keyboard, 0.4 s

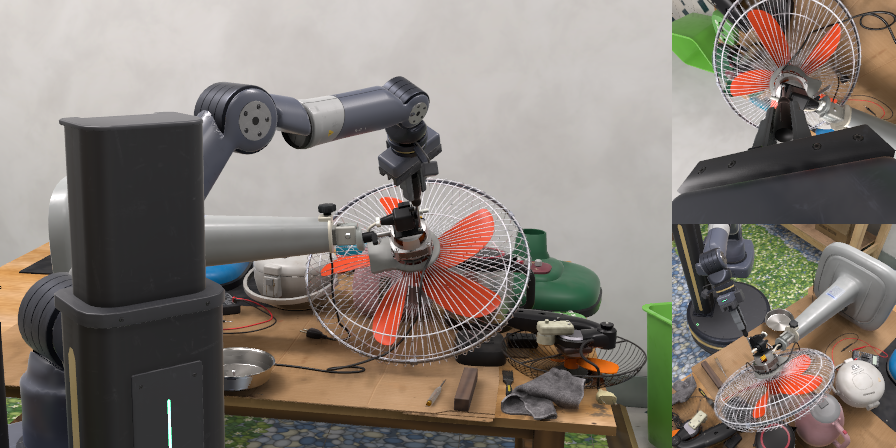R 148 326 1733, 16 77 62, -74 50 -44, 21. Camera 683, 0 22 98, 100 -1 0

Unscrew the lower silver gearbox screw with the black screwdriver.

> a1 s1 k8 q40 l31 x20
